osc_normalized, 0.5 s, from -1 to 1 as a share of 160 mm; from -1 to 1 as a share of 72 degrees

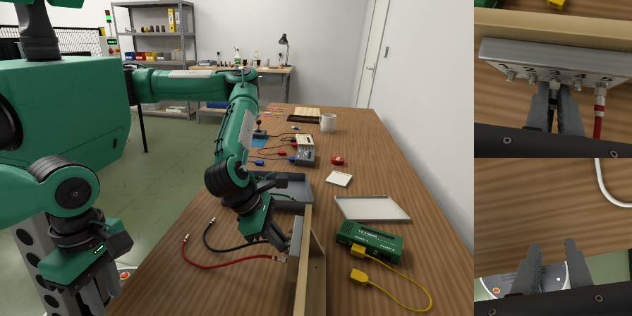R 406 -299 126, 9 0 -100, -5 -100 0, 26. L 656 -41 81, 58 13 -80, 0 -99 -16, 11. Base. Camera 694 -524 511, -26 87 -41, 96 29 0

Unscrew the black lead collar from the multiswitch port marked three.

[0.000, 0.000, 0.000, 0.000, 0.000, 0.000, 0.52, -0.001, 0.010, 0.002, -0.539, -0.001, -0.005, 0.88, 0.000, 0.000, 0.000]
